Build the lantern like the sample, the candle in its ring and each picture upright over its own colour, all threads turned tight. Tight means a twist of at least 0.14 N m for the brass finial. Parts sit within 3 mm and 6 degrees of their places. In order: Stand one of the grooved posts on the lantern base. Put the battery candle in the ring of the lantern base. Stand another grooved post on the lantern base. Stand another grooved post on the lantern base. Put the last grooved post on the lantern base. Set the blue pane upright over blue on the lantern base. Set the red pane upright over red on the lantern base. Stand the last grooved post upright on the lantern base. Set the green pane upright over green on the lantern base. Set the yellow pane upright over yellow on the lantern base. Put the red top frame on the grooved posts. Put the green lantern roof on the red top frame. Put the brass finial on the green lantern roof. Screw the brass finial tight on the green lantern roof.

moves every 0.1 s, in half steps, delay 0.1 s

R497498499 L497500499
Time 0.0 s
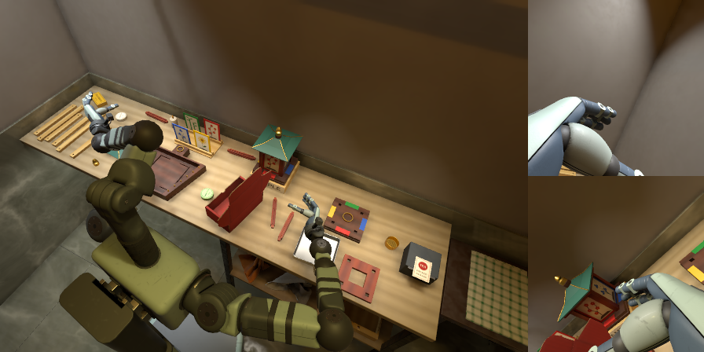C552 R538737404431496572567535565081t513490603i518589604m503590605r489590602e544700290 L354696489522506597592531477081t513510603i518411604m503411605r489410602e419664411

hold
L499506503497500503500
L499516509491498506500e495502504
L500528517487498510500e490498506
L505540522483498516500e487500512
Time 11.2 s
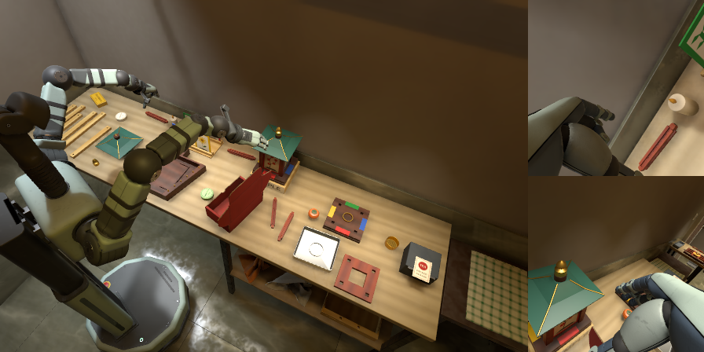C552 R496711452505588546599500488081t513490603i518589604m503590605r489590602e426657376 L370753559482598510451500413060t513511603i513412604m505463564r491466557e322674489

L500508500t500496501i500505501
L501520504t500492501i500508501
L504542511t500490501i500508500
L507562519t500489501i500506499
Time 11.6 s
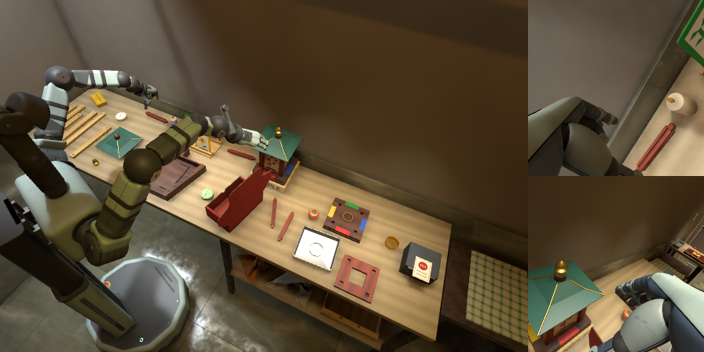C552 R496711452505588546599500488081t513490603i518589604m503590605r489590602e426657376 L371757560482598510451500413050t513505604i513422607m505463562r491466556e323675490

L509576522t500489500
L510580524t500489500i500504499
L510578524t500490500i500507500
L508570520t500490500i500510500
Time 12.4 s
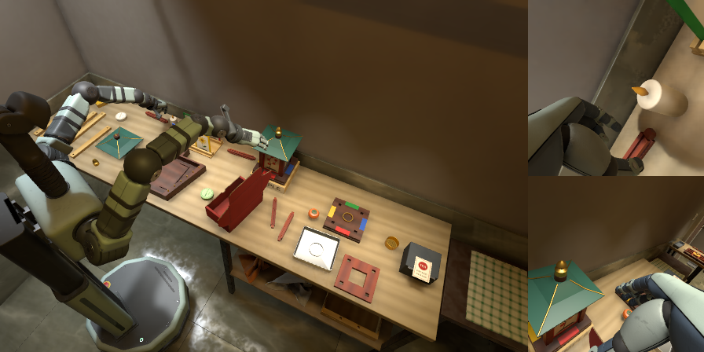C552 R496711452505588546599500488081t513490603i518589604m503590605r489590602e426657376 L374785570481598510451500413018t513482604i514440605m505463561r491466555e334696498

Lt500496499i500505499m500500501r500500501
Lt499498500i499500500
Lt500499500
hold
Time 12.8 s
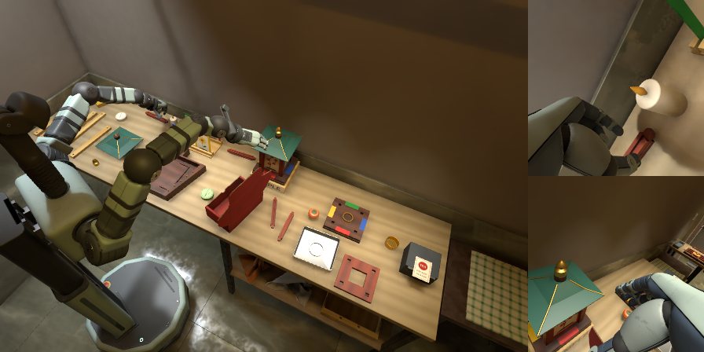C552 R496711452505588546599500488081t513490603i518589604m503590605r489590602e426657376 L374785570482598510451500413017t513481604i513441605m505464562r492466556e334697498

hold
L501496497
hold
hold
hold
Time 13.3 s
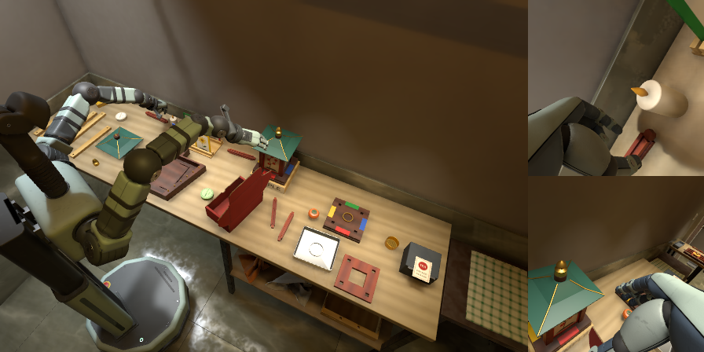C552 R496711452505588546599500488081t513490603i518589604m503590605r489590602e426657376 L375785570482598510451500413019t513483604i513439605m505463562r491466556e335697498

L497502499
L497510503
L494522511
L494530517
L494534513
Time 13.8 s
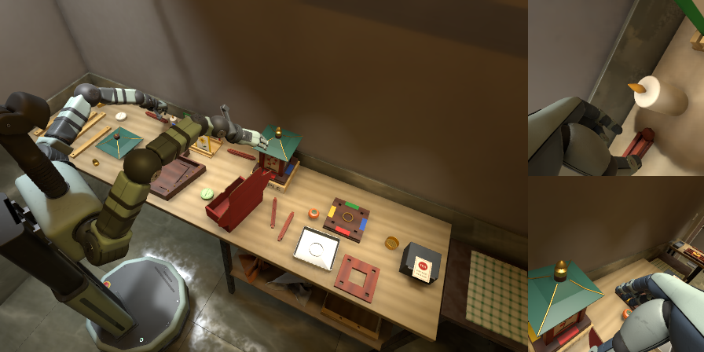C552 R496711452505588546599500488081t513490603i518589604m503590605r489590602e426657376 L374788571482598510451500413019t513483604i513439605m505463562r491466556e335699498

L497532508
L498528501502500499500
L499524498
L499514496
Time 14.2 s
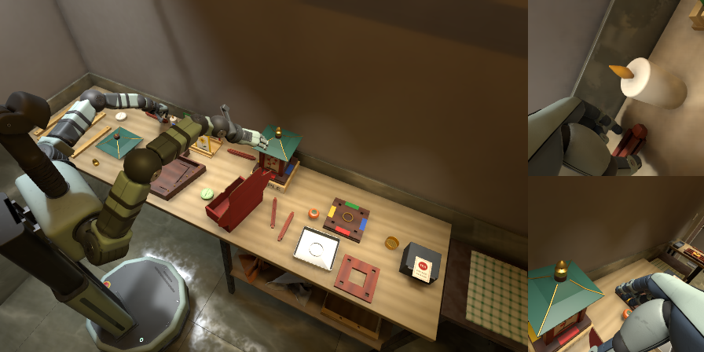C552 R496712452505588546599500488081t513490603i518589604m503590605r489590602e426657376 L373795574482598510451500413019t513483604i513439605m505463562r491466556e337707499

hold
hold
Lt500499500i500502500
Lt500495500i500505500
Li500506500
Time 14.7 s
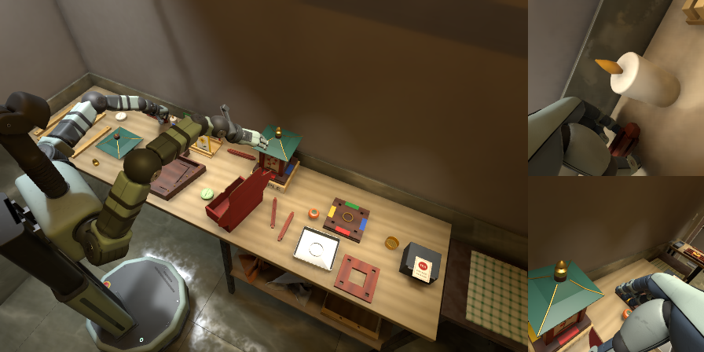C552 R496711452505588546599500488081t513490603i518589604m503590605r489590602e426657376 L373798574482598510451500413019t513483604i513439605m505463562r491466556e337708499

Li500506500
Lt500496500i500506500
Lt500496500i500506500
Lt500496500i501506500
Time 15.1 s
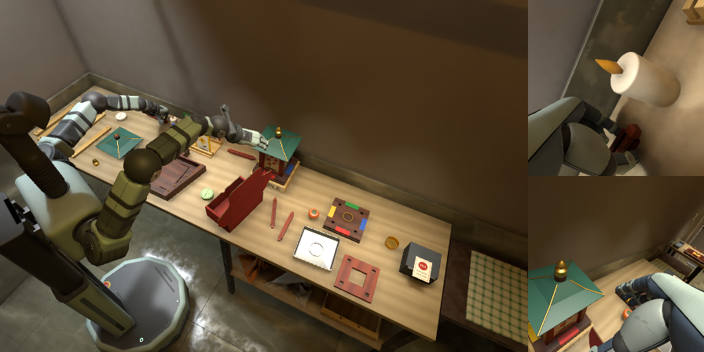C552 R496711452505588546599500488081t513490603i518589604m503590605r489590602e426657376 L373798574482598510451500413010t513477604i513446606m505463562r491466556e337708499

Lt500496500i501506500
Lt500498499i501504498r500500499
Li500503498m500500498r500500498
L499496496
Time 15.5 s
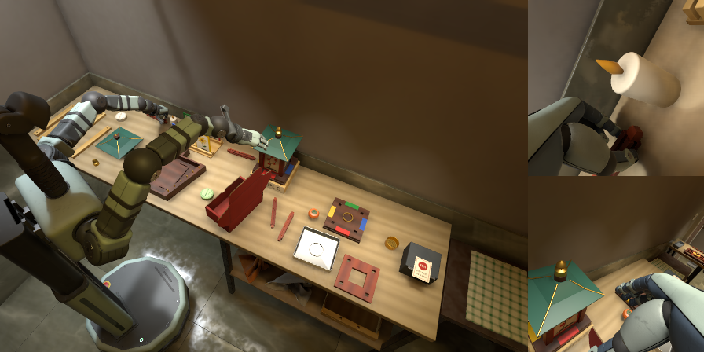C552 R496711452505588546599500488081t513490603i518589604m503590605r489590602e426657376 L373797574482598510451500413008t513477605i513449606m505463562r491466555e337708499

L500486496m500500497r500500498
L501472497
L499454498
L499436496
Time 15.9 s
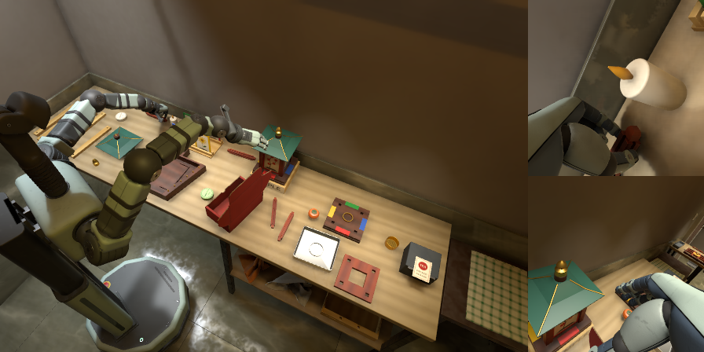C552 R496711452505588546599500488081t513490603i518589604m503590605r489590602e426657376 L373792574482598510451500413008t513477604i513449605m505463559r492466553e336704499

L499426496
L499422496
L500422496
L500424496e488466492
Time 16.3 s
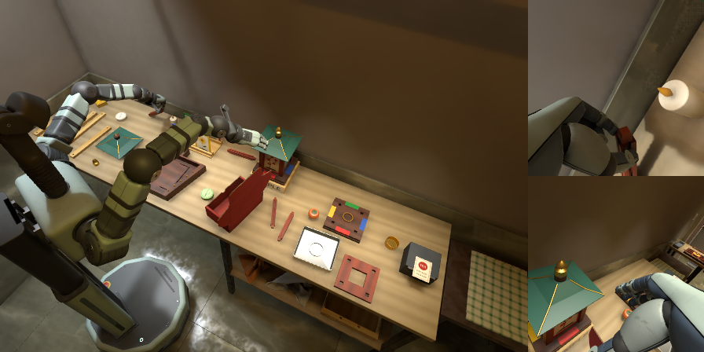C552 R496711452505588546599500488081t513490603i518589604m503590605r489590602e426657376 L373778574482598511451500413008t513477604i513449605m505463559r492466553e334696498

L500424496e490468491
L503426490500502500500
L510434466497510499500
L519442441497516499500
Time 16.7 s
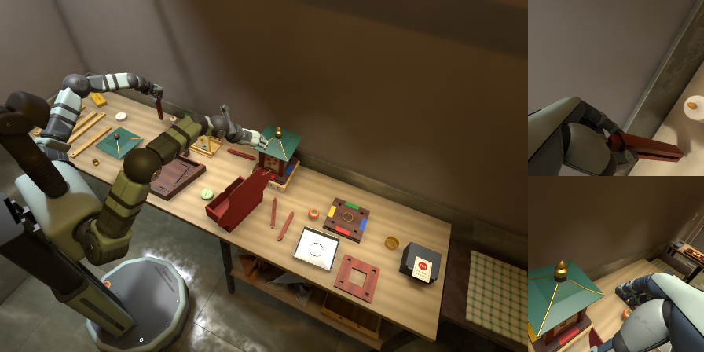C552 R496711452505588546599500488081t513490603i518589604m503590605r489590602e426656376 L374762572482598511450500414008t513477604i513449605m505463559r492466553e331686495

L525448419497522499500
L530454408497526499500
L531456406495526498500
L531458406495528498500
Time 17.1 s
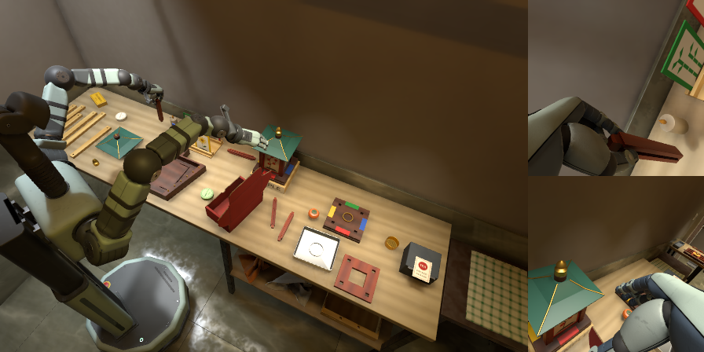C552 R496711452505588546599500488081t513490603i518589604m503590605r489590602e426656376 L380751555485598511435499424008t513477604i513449605m505463559r492466553e323674489

L533458405495528498500
L533458405495526498500
L532456407495526498500
L534456409495528498500
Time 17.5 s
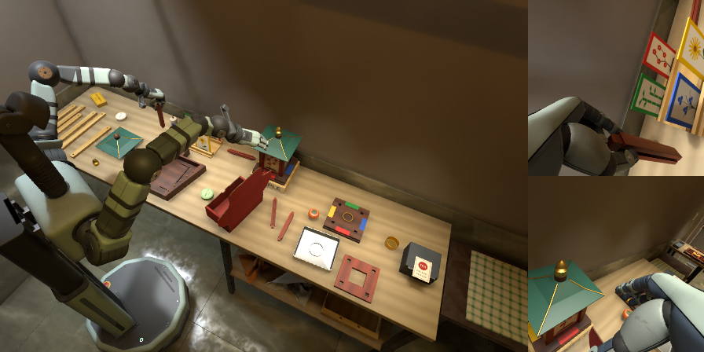C552 R496711452505588546599500488081t513490603i518589604m503590605r489590602e426657376 L388741532490599510419498441008t513477604i513449605m505463559r492466553e316663481

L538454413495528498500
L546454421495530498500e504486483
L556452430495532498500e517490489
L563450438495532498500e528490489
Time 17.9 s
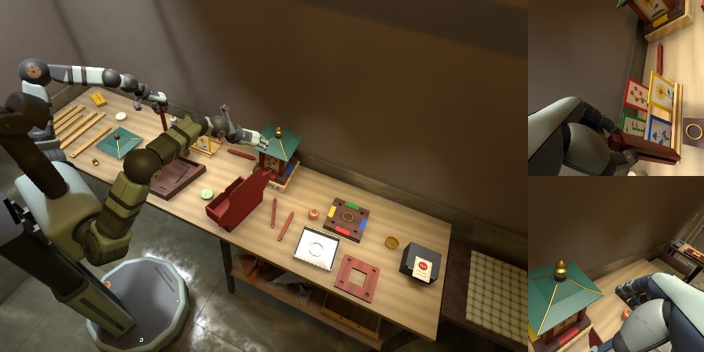C552 R496711452505588546599500488081t513490603i518589604m503590605r489590602e426657376 L397733516493599509409497458008t513477604i513449605m505463559r492466553e315660477

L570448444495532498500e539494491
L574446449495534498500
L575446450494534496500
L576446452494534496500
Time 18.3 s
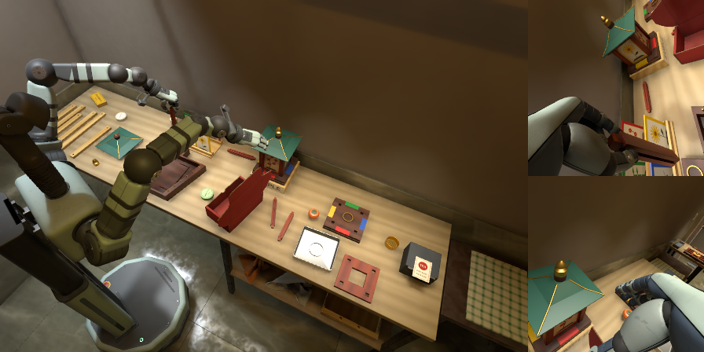C552 R496712452505588546599500488081t513490603i518589604m503590605r489590602e426657377 L413721504496600506402497483008t513477604i513449605m505463559r492466553e323658474

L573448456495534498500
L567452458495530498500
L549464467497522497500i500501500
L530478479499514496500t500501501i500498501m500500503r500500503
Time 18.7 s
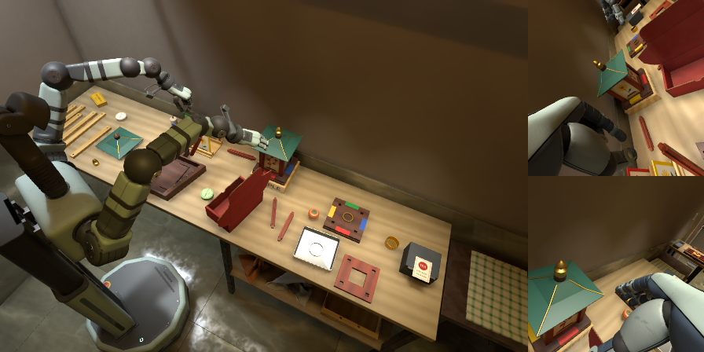C552 R496712452505588546599500488081t513490603i518589604m503590605r489590602e426657376 L430710494499600502400499508005t513474604i513451604m505463559r492466553e337659472

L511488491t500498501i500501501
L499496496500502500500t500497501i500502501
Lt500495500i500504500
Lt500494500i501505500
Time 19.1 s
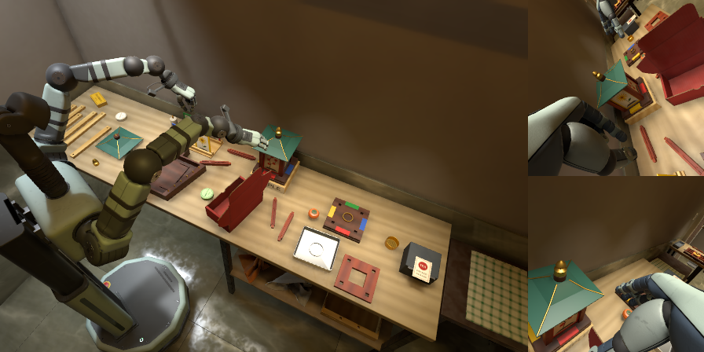C552 R496711452505588546599500488081t513490603i518589604m503590605r489590602e426657376 L432708493500600502401500512003t513473605i513452606m505463562r492466556e339660471

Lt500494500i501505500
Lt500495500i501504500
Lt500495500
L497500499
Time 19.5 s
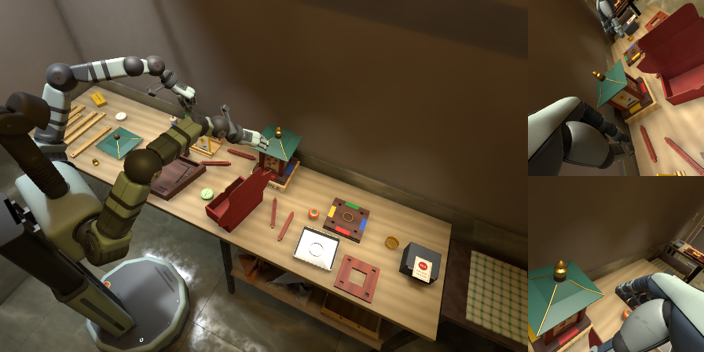C552 R496712452505588546599500488081t513490603i518589604m503590605r489590602e426657376 L432708493500600502401500512000t513467605i514456606m505463562r491466556e339660471

L499506498499494498500t499502500i499496500
L504518499497488497500t500511500i499488501
L508532499494480496500t500516500i498483500
L513546501493472492500t500514499i498483499
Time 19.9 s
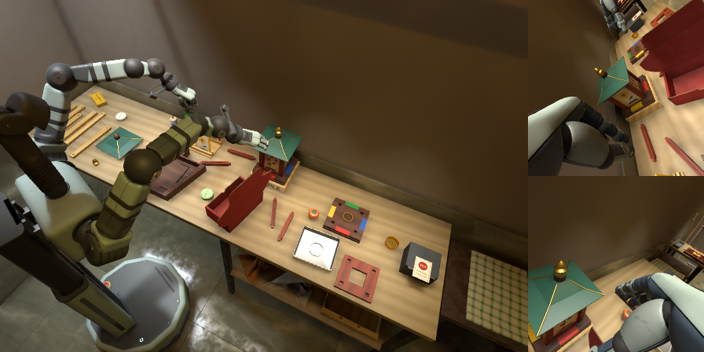C552 R496711452505588546599500488081t513490603i518589604m503590605r489590602e426657376 L433711493501600500400501505001t513471605i514452607m505463562r491466556e339660472

L515552500490468491500i499489498
L515554500490468491500i500495499
L517554500490466491500t500502500
L517554500490466491500
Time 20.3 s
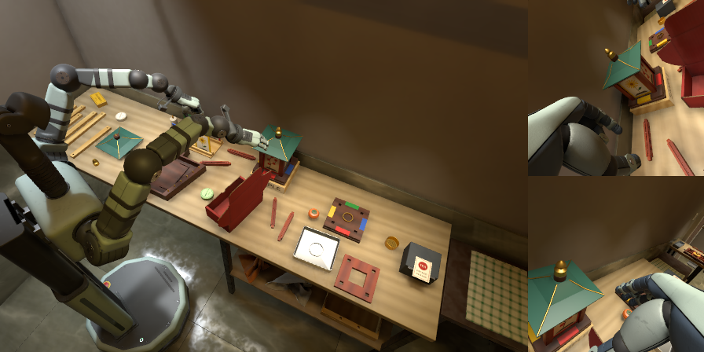C552 R496712452505588546599500488081t513490603i518589604m503590605r489590602e426657376 L437723494508599494402507480019t513482604i513438606m505463562r491466556e339663476

L515554500493466492500
L515556500493466492500
L514556498490468491500
L515554500490468491500
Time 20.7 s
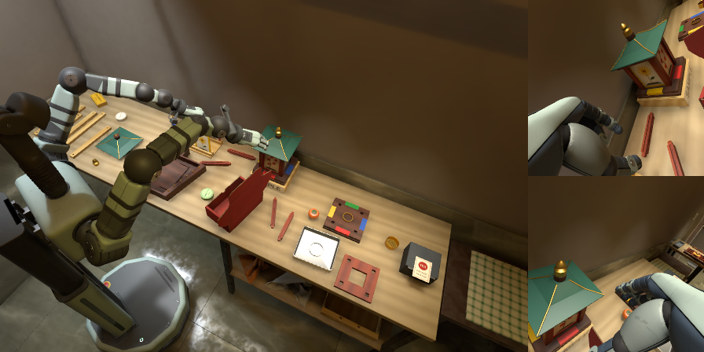C552 R496711452505588546599500488081t513490603i518589604m503590605r489590602e426657376 L441738494518598490413511452020t512483604i513438606m505463562r491466556e344668478

L515554500490466491500
L515554500490466491500
L516554498491466493500
L515556500493466492500
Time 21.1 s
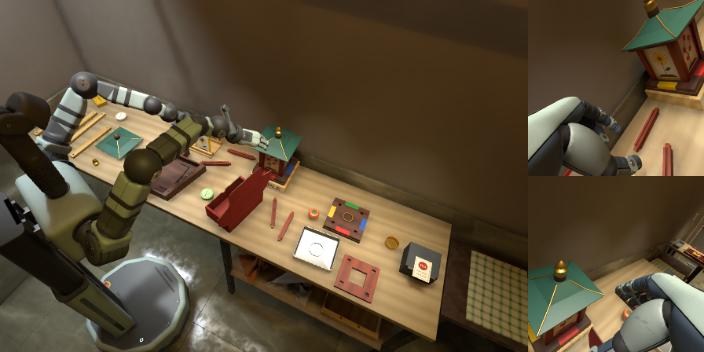C552 R496711452505588546599500488081t513490603i518589604m503590605r489590602e426657376 L445748494526596488427512433020t512483604i513438606m505463562r491466556e350673479

L515556500492466490500
L514554498490466491500
L514554498490466491500e542550498
L515556500490466491500
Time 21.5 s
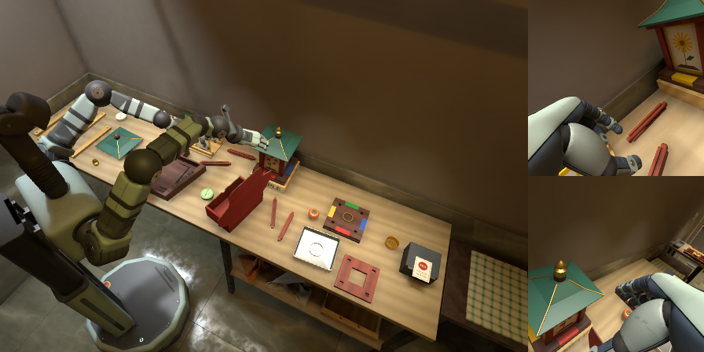C552 R496712452505588546599500488081t513490603i518589604m503590605r489590602e426657376 L449761494535593490447510416020t512483604i513438606m505463562r491466556e359680478

L515556500491468493500
L515554500493466492500
L514554498492466490500
L514554498490466491500
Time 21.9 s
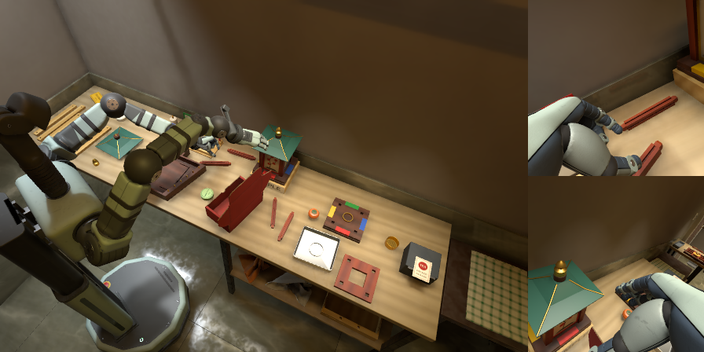C552 R496712452505588546599500488081t513490603i518589604m503590605r489590602e426657376 L453773495543590493472507404020t512483604i513438606m505463562r491466556e368692476

L514554498491468493500
L513548499493472492500
L508534499495478493500
L502520499497486497500
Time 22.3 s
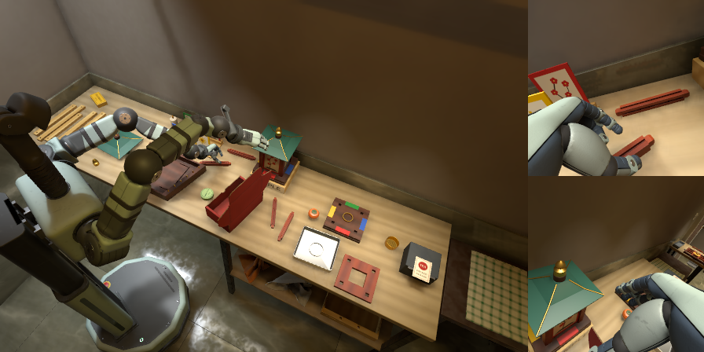C552 R496712452505588546599500488081t513490603i518589604m503590605r489590602e426657376 L457785495549587498494501400020t512483604i513438606m505463562r491466556e376704471

hold
L497500499
hold
hold
hold
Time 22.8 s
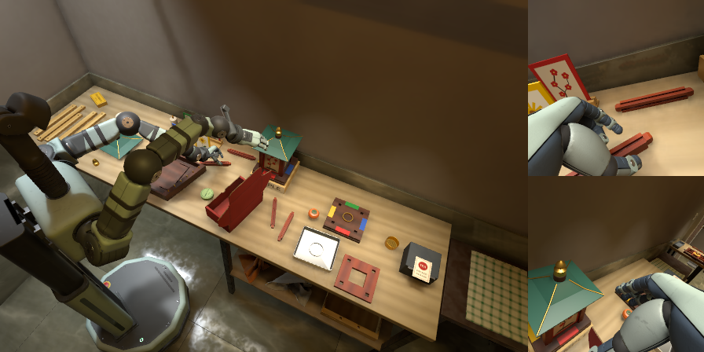C552 R496711452505588546599500488081t513490603i518589604m503590605r489590602e426657376 L458786495550587499499500400020t512483604i513438606m505463562r491466556e378707470

hold
L496498501
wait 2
L498500501
L501502504
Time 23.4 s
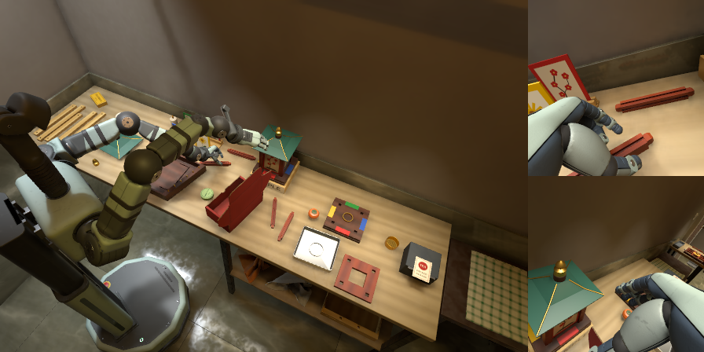C552 R496712452505588546599500488081t513490603i518589604m503590605r489590602e426657376 L458786495550587499498500400020t512483604i513438606m505463562r491466556e378707470

L504508505
L511518511
L515526516
L512528513499500498500
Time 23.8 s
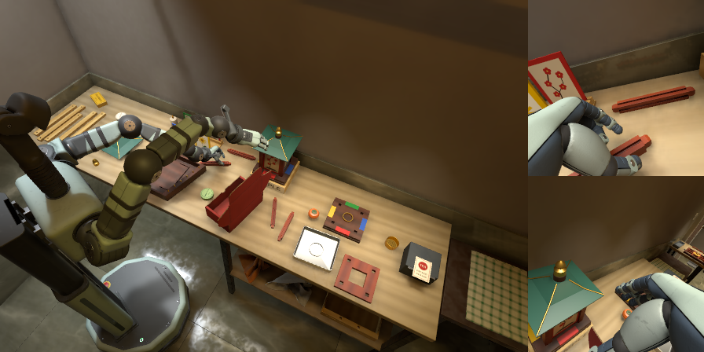C552 R496712452505588546599500488081t513490603i518589604m503590605r489590602e426657376 L461790498550587499498500400020t512483604i513438606m505463562r491466556e380712468

L506530509
L501528502
L497524499
L496512500
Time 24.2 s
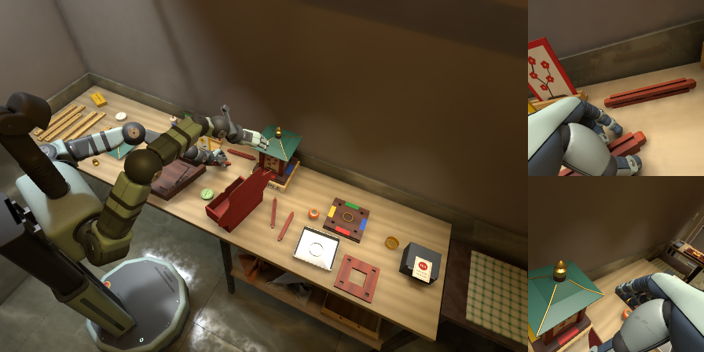C552 R496712452505588546599500488081t513490603i518589604m503590605r489590602e426657376 L462796499550586499498500400020t512483604i513438606m505463562r491466556e381717467

hold
hold
Lt500498500i500503500
Lt500494500i500506500
Li500506500
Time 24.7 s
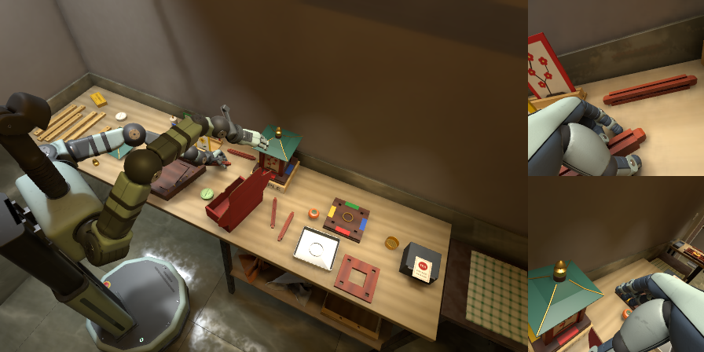C552 R496712452505588546599500488081t513490603i518589604m503590605r489590602e426657376 L462797499550586499498500400018t513482605i513439606m505463562r491466556e381719466

Lt500495500i500506500
Lt500496500i500507500
Lt500496500i500507500
Lt500496500i501507500
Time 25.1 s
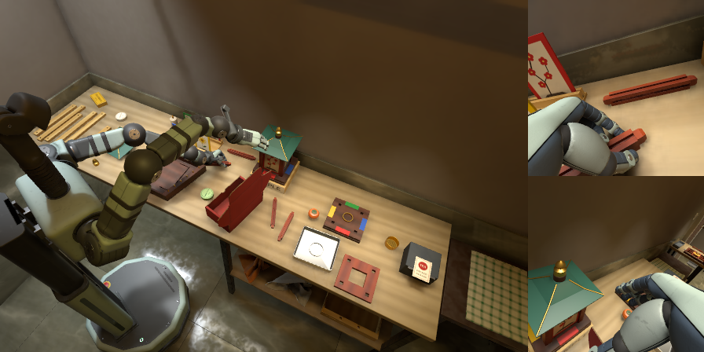C552 R496712452505588546599500488081t513490603i518589604m503590605r489590602e426657376 L462797499550586499498500400009t513476605i513447606m505463562r491466556e381719466

Lt500499500i500504499
Lt500497499i501504498m500500499r500500498
L497490499m500500498
L497476499r500500498
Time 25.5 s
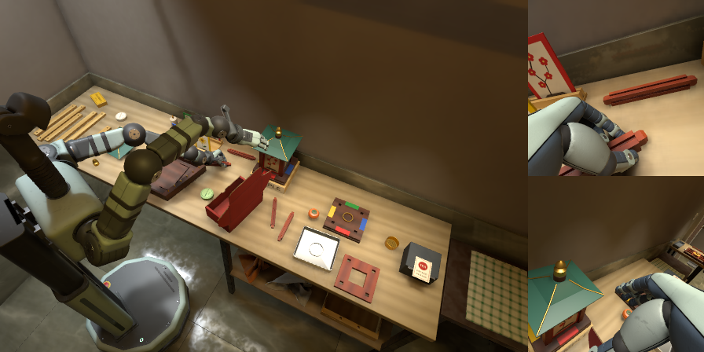C552 R496712452505588546599500488081t513490603i518589604m503590605r489590602e426657376 L462797499550586499498500400008t512477605i513450605m505463561r491466554e381718466

L497454499m500500498r500500498
L498436501
L496426500
L497424499
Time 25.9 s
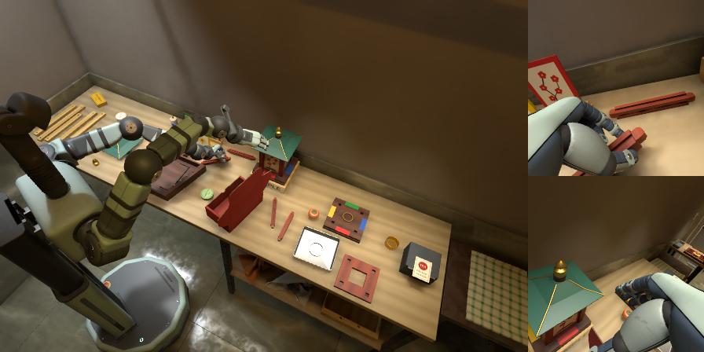C552 R496712452505588546599500488081t513490603i518589604m503590605r489590602e426657376 L462784499550586499498500400008t512477605i513449605m505463560r492466553e379709468

L497424499
L497424499
L496424500500502500500
L495424498500504500500
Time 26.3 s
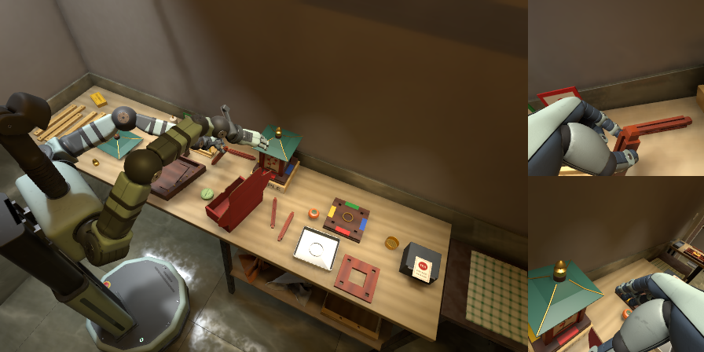C552 R496712452505588546599500488081t513490603i518589604m503590605r489590602e426657376 L462770499550586499498500400008t512477605i513449605m505463560r492466552e377700469

L489422489499512498500
L484420483497522499500
L480420476497530497500
L477422470497534497500
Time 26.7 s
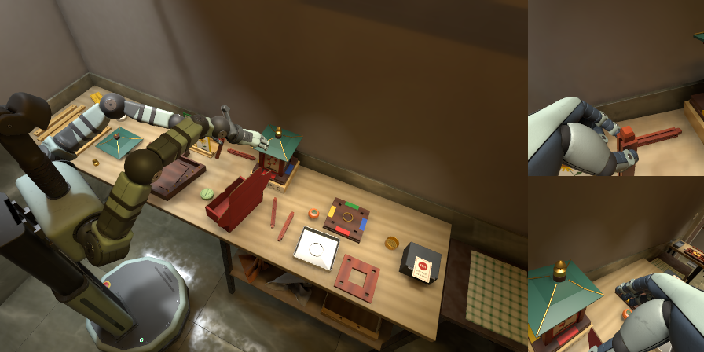C552 R496712452505588546599500488081t513490603i518589604m503590605r489590602e426657376 L460753496550586492486499401008t512477605i513449605m505463560r492466552e371688471

L477422468497536497500e439458531
L477420470496536495500
L477422470496536495500
L477422470497536497500
